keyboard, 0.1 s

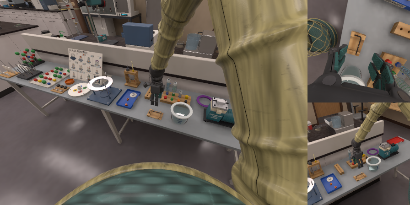R 18 544 554, 0 100 0, 32 0 95, 70. Base. Head 0 46. Camera 695, 0 72 70, 100 0 0

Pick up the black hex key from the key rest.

> a1 f16
